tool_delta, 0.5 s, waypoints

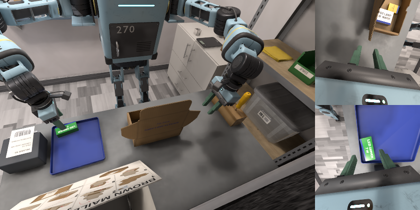R -336 586 369, 13 99 6, 51 -1 -86, 64. L 266 472 404, -26 96 -7, -33 -2 95, 34. Base. Camera 673, 9 76 64, 99 -12 0

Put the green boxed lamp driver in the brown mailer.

R496501540500500500492 B500500500
